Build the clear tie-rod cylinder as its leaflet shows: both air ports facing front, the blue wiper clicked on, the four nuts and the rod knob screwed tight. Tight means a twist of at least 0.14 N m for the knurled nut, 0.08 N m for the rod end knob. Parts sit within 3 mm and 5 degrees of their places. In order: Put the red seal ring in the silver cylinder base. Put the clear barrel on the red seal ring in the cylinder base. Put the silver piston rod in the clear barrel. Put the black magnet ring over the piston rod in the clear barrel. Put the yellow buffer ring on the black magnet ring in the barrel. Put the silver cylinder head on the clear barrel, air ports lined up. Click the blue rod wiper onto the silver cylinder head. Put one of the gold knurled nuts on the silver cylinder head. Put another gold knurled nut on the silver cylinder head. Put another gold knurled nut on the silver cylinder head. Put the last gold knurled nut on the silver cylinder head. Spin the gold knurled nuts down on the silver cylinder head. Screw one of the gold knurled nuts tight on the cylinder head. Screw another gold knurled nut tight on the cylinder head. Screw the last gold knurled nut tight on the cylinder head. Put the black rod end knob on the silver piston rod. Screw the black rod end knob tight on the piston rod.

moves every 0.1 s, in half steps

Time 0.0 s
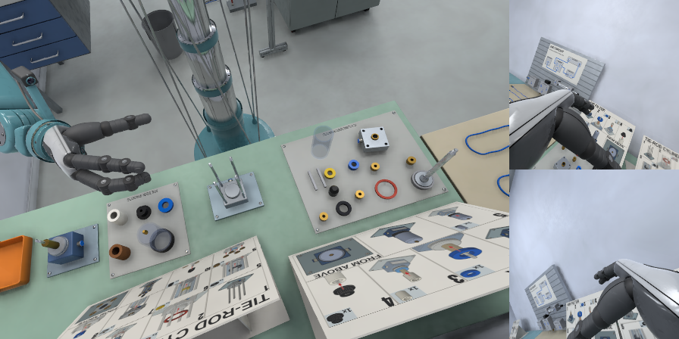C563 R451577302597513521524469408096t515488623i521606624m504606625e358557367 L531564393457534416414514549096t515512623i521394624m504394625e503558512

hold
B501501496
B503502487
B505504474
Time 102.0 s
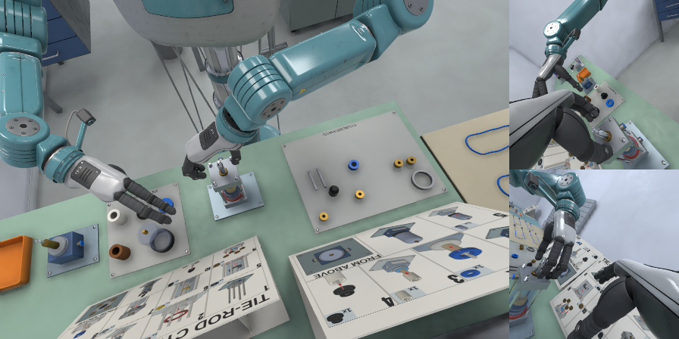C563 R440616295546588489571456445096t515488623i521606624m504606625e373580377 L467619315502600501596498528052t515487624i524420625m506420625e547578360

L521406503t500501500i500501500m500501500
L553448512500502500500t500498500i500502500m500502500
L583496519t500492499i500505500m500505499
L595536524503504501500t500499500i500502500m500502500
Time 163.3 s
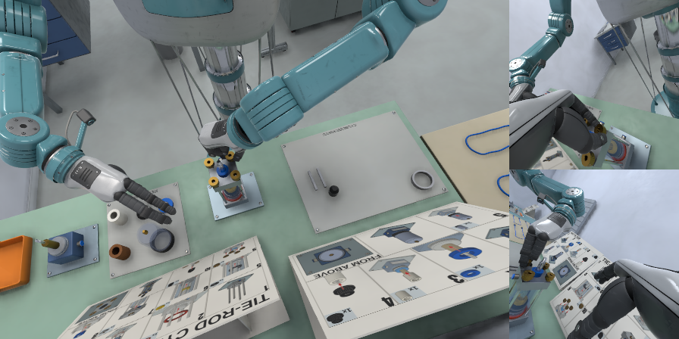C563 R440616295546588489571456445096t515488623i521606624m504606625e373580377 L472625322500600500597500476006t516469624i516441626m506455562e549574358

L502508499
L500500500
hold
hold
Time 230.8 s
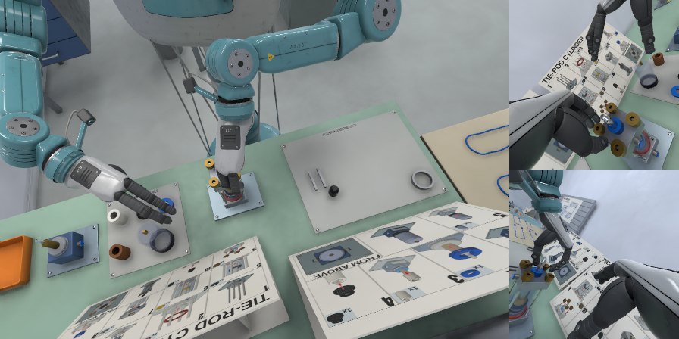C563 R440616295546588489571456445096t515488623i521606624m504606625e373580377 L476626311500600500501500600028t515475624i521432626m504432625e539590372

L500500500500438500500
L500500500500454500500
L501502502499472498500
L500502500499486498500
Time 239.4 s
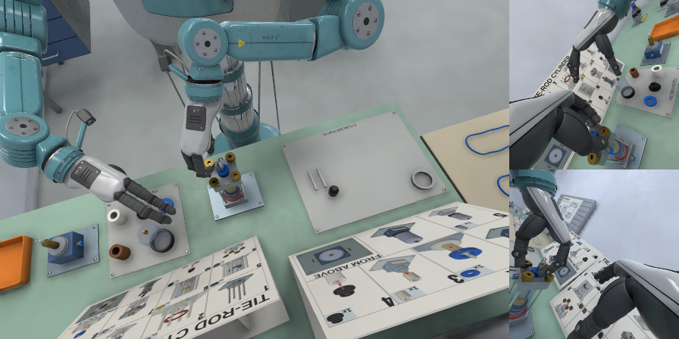C563 R440616295546588489571456445096t515488623i521606624m504606625e373580377 L462622319500600500520500598027t515474624i521432625m505432626e534590369

L499524498
L500520500
L500512500
hold
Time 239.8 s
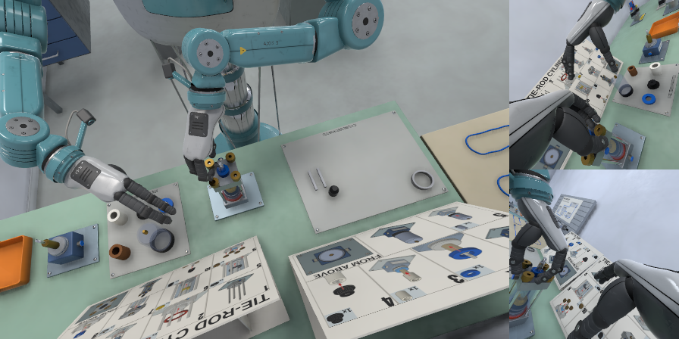C563 R440616295546588489571456445096t515488623i521606624m504606625e373580377 L462625319500600500521500598027t515474624i521432625m505432625e534591370

hold
Lm499500500
hold
Lt500495500i500504500m500505500
hold
Lt500495500i500504500m500505500
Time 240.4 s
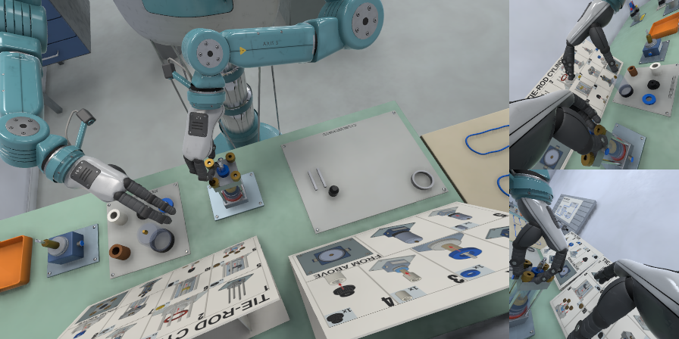C563 R440616295546588489571456445096t515488623i521606624m504606625e373580377 L462626319500600499521501598021t515471624i521435625m504435625e534591370

Lt500496500i500505500m500505500
Lt500501500m500505500
Li500505500m500505500
Li499500500m500505500
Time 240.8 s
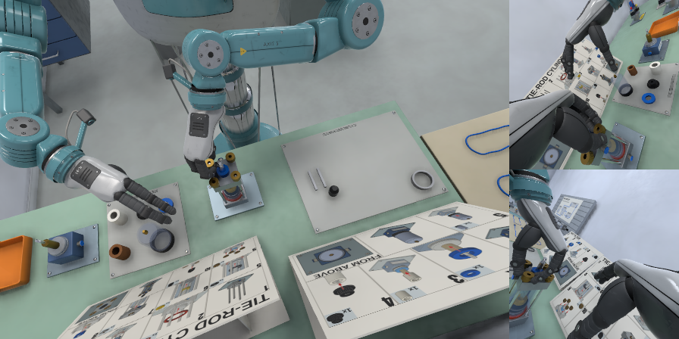C563 R440616295546588489571456445096t515488623i521606624m504606625e373580377 L462626319500600500521500598015t515470625i522438626m504441625e534591370

Lm500505500
Li500499500m500505500
Lt500494499i500505499m500502499
Lt501484495i500512496m500504497
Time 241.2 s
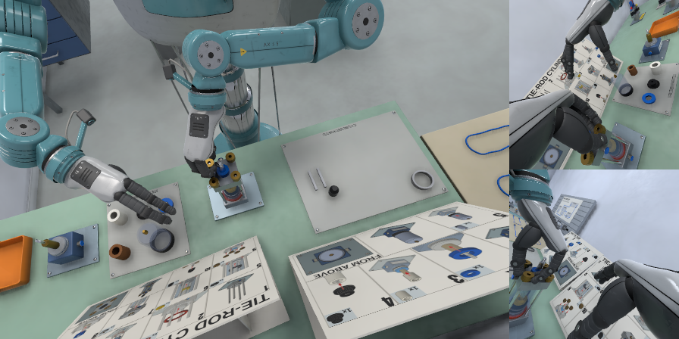C563 R440616295546588489571456445096t515488623i521606624m504606625e373580377 L462626319500600500521500598013t515469624i521439626m504445626e534591370

Lt502474490i499518493m500507495
Lt502479492i499515494
Lt502481494i499514495
Lm501507497
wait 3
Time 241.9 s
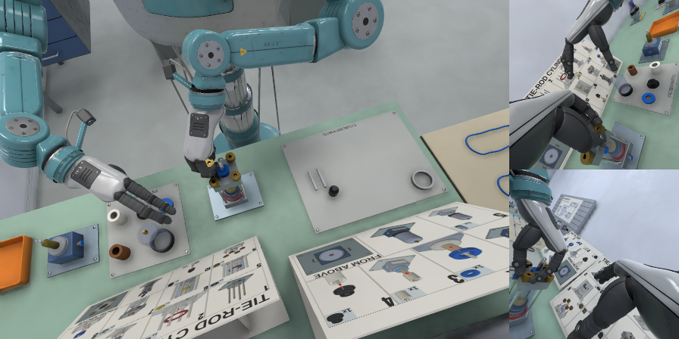C563 R440616295546588489571456445096t515488623i521606624m504606625e373580377 L462626319500600500521500598010t515467624i522440625m504445625e534591370

L500500500500516500500
L500500500500532500500e530482485
L500500500500540500500
L500500500500540500500
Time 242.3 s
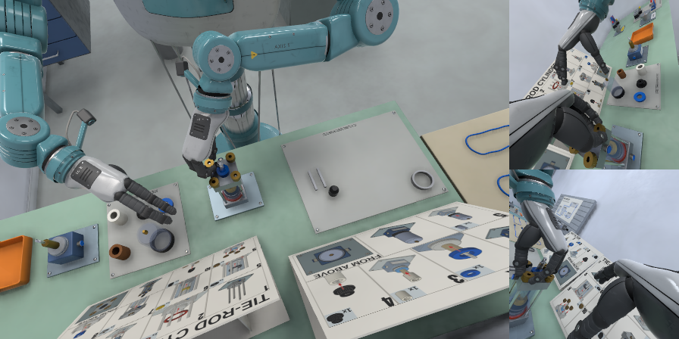C563 R440616295546588489571456445096t515488623i521606624m504606625e373580377 L462626319500600500541500591009t518467624i522440625m504446625e539588368

L500500500500540500500t499481493m500505498
L500500500500542500500t499478492i498516494
L500502500500542500500t498475490i498518493m500505497
L499500498500538500500t498473488i498520491m501506496
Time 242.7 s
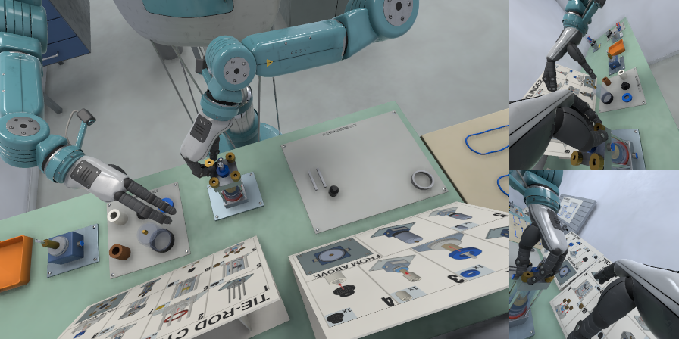C563 R440616295546588489571456445096t515488623i521606624m504606625e373580377 L462626319501600499566500575008t519467624i520439626m504448624e545583365

L499500498500530500500i499521491m501506497
L499500498500520500500t497473489m501505498
L497500499501514502500t496474489i502522491m500504498
L497500499501514502500t496480492i503518493m500500499
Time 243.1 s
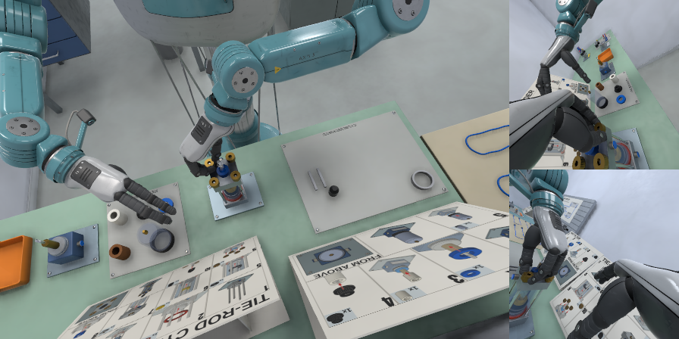C563 R440616295546588489571456445096t515488623i521606624m504606625e373580377 L462626318500600500576500565007t517466624i519439625m504449623e547581363

L498500501500514500500t497479492i502518493
L498500501500516500500t499476490i500520492m500501499
L496500502502524499500t500474489i499521491m500503499
L496500502502532499500i499522491
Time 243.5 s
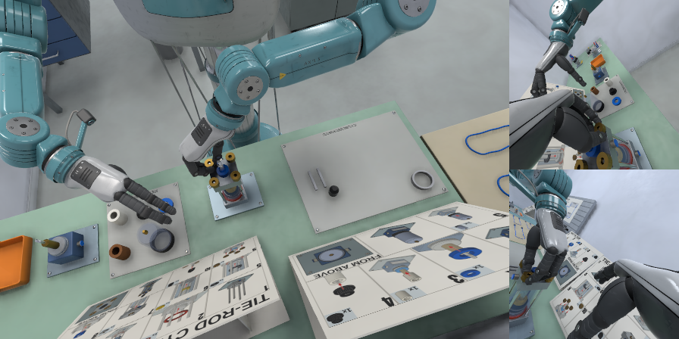C563 R440616295546588489571456445096t515488623i521606624m504606625e373580377 L462626318500600500585500553007t515466624i522439625m504449623e548578362

L496500502500530500500
L498498501500522500500
L498498501500516500500
L498498501500514500500i503523490m501501500
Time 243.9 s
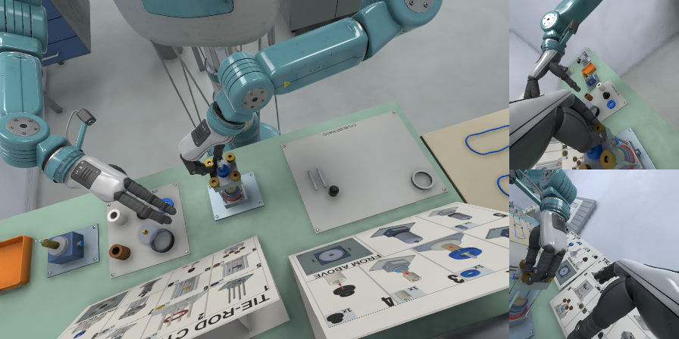C563 R440616295546588489571456445096t515488623i521606624m504606625e373580377 L462626318500600500592500540007t515466624i517439625m504450623e548576359

L498498501500514500500
L498500501500516500500
L496500502500524500500
L496500502500532500500t497474489m500499500
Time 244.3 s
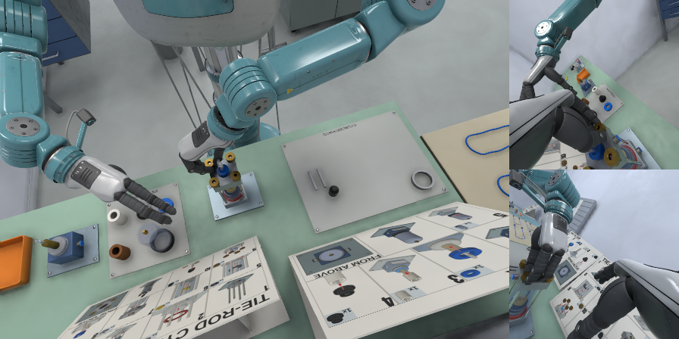C563 R440616295546588489571456445096t515488623i521606624m504606625e373580377 L462626318500600499596500526007t517466624i518439625m504450624e548574358

L497500504502524499500
hold
hold
L497500504500502500500
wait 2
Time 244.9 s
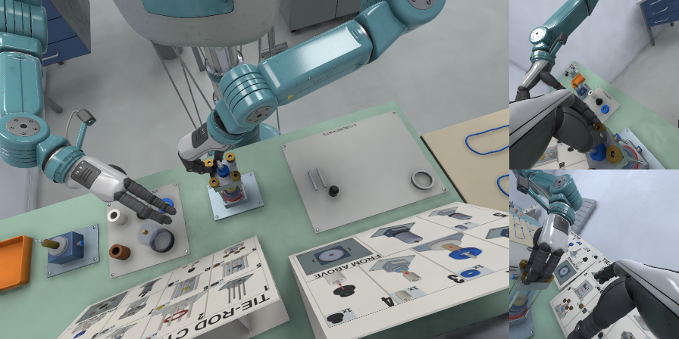C563 R440616295546588489571456445096t515488623i521606624m504606625e373580377 L462626318500600500598500519007t517466624i519438626m504450623e548573356

Lt497486495i501512496
Lt500499500i500501500m500499500
Lt500501500i500499500
Lt500502500i500499500m500498500
L497500504t499502499i500498499m500497500
Lt499502500i500498500m500495501
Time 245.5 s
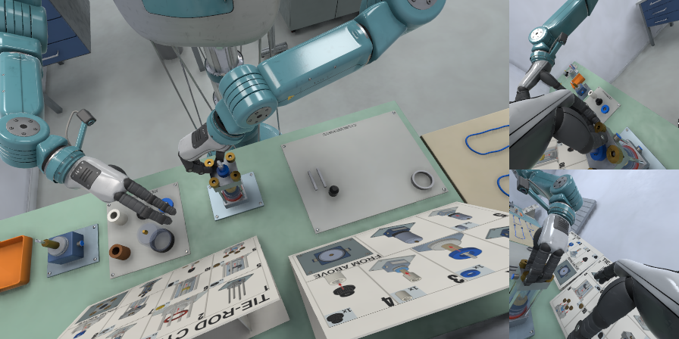C563 R440616295546588489571456445096t515488623i521606624m504606625e373580377 L462626318500600500598500519011t517469624i519436625m504449623e547573356

Lt499507500i500492500m500485502
Lt498508501i501494500m500481502
Lt498506500i502498500m500483501
Lt499501500m500494501
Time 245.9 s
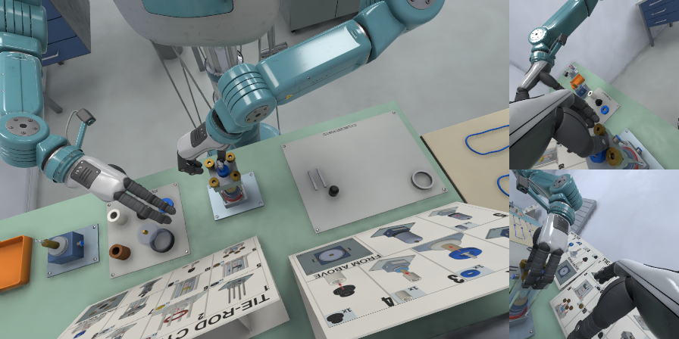C563 R440616295546588489571456445096t515488623i521606624m504606625e373580377 L461626318500600500598500519031t516476624i520431626m504430625e547573356

L500500500500494500500t499498500m500500501
L500500500500482500500i501501500
L501500502500466500500m500502500
L503500501499448498500
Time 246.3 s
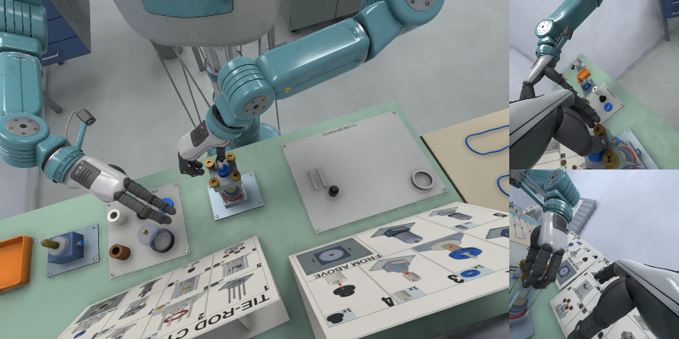C563 R440616295546588489571456445096t515488623i521606624m504606625e373580377 L462626319500600500594500535027t515474624i521432626m504432626e548574358

L502500499499436498500
L500500500500428500500
L500500500500426500500
L500500500498426501500
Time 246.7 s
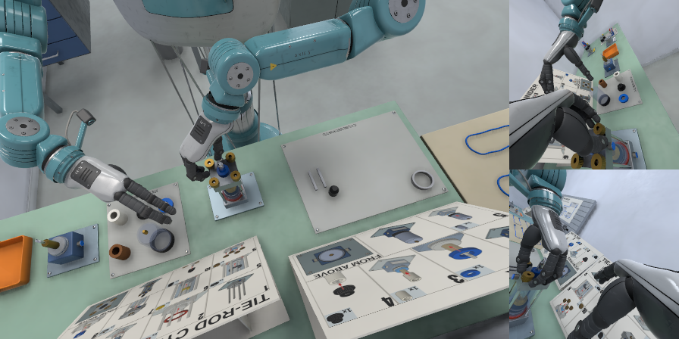C563 R440616295546588489571456445096t515488623i521606624m504606625e373580377 L462626318500600500564499576027t515474624i521432626m504432625e546582364

L500500500498428501500
L498500501500434500500
L498500501499446498500e457522513
L501502502499464498500
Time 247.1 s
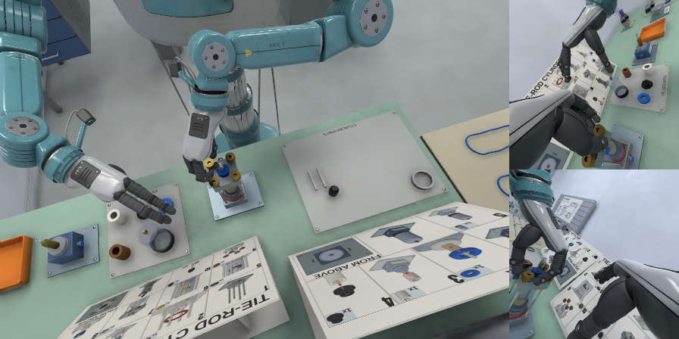C563 R439616295546588489571456445096t515488623i521606624m504606625e373580377 L461626319500600500527500596027t515474624i521432626m505432625e537589369

L503502501499480498500
hold
Lm499500500
L504506500502500499500
hold
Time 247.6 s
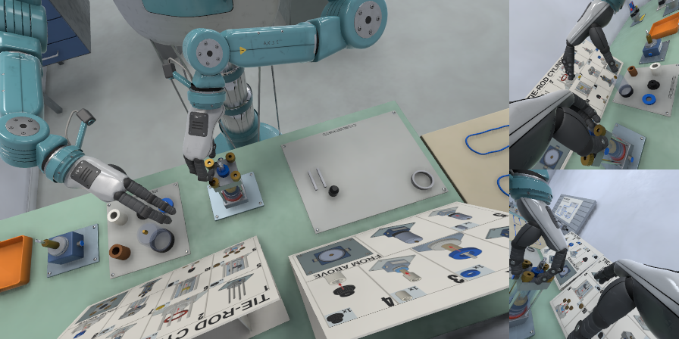C563 R439616295546588489571456445096t515488623i521606624m504606625e373580377 L462626319500600499521501598027t515474624i521432626m504432625e535590369

Lt500498500i500504500m499502500
Lt500495500i500506500m500505500
Li500506500
L503506501t500496500i500506500m500505500
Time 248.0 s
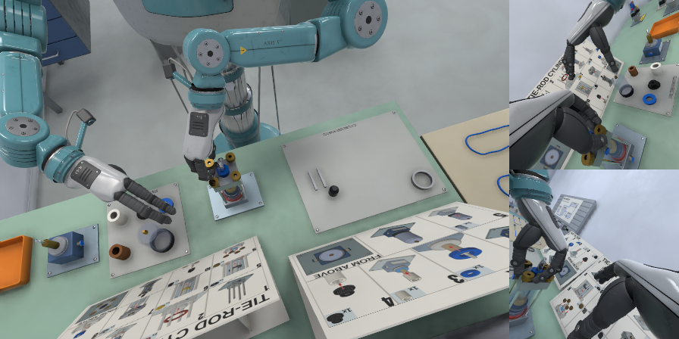C563 R440616295546588489571456445096t515488623i521606624m504606625e373580377 L462626319500600499521501598019t515471624i521438626m505436625e535589369

Lt500501500i500506500m500505500
Li500506500m500505500
L501504502502500499500i500501499m500505500
Lm500505500
